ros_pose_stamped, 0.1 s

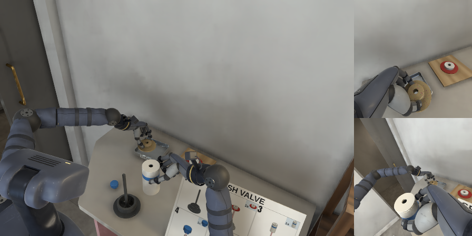R 389 -64 330, -53 66 -53, 78 63 0, 32, tips 20 14 124, 14 78 125, 6 45 63, -10 43 56, -22 41 51. L 666 184 118, 1 -42 -91, -100 -4 1, 26, tips 15 -19 124, 15 -74 125, 6 -45 63, -10 -42 56, -22 -41 51. Base. Camera -128 -455 1078, 67 41 -63, 55 -84 4
right_pose: {position: {x: 0.3887, y: -0.0639, z: 0.3305}, orientation: {x: -0.377, y: -0.789, z: -0.208, w: 0.438}}
right_gripper: {position: 0.0323}
right_thumb: {thumb_x: 0.0200, thumb_y: 0.0142, thumb_z: 0.1245}
right_index: {index_x: 0.0140, index_y: 0.0783, index_z: 0.1254}
right_middle: {middle_x: 0.0062, middle_y: 0.0447, middle_z: 0.0630}
right_ring: {ring_x: -0.0101, ring_y: 0.0432, ring_z: 0.0559}
right_little: {little_x: -0.0218, little_y: 0.0414, little_z: 0.0507}
left_pose: {position: {x: 0.6656, y: 0.1843, z: 0.1183}, orientation: {x: 0.706, y: -0.675, z: 0.150, w: 0.153}}
left_gripper: {position: 0.0256}
left_thumb: {thumb_x: 0.0147, thumb_y: -0.0186, thumb_z: 0.1243}
left_index: {index_x: 0.0147, index_y: -0.0737, index_z: 0.1252}
left_middle: {middle_x: 0.0064, middle_y: -0.0446, middle_z: 0.0627}
left_ring: {ring_x: -0.0104, ring_y: -0.0420, ring_z: 0.0563}
left_little: {little_x: -0.0218, little_y: -0.0414, little_z: 0.0512}
base: {forward: 0.0000, left: 0.0000, turn_left: 0.000}

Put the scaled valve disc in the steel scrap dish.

right_pose: {position: {x: 0.3886, y: -0.0639, z: 0.3308}, orientation: {x: -0.377, y: -0.789, z: -0.208, w: 0.438}}
right_gripper: {position: 0.0170}
right_thumb: {thumb_x: 0.0200, thumb_y: 0.0342, thumb_z: 0.1214}
right_index: {index_x: 0.0166, index_y: 0.0589, index_z: 0.1222}
right_middle: {middle_x: 0.0062, middle_y: 0.0448, middle_z: 0.0630}
right_ring: {ring_x: -0.0103, ring_y: 0.0435, ring_z: 0.0558}
right_little: {little_x: -0.0214, little_y: 0.0414, little_z: 0.0507}
left_pose: {position: {x: 0.7039, y: 0.1963, z: 0.0921}, orientation: {x: 0.740, y: -0.638, z: 0.160, w: 0.142}}
left_gripper: {position: 0.0100}
left_thumb: {thumb_x: 0.0161, thumb_y: -0.0369, thumb_z: 0.1202}
left_index: {index_x: 0.0170, index_y: -0.0558, index_z: 0.1214}
left_middle: {middle_x: 0.0064, middle_y: -0.0446, middle_z: 0.0626}
left_ring: {ring_x: -0.0106, ring_y: -0.0422, ring_z: 0.0561}
left_little: {little_x: -0.0214, little_y: -0.0414, little_z: 0.0511}
base: {forward: 0.0000, left: -0.0001, turn_left: 0.000}
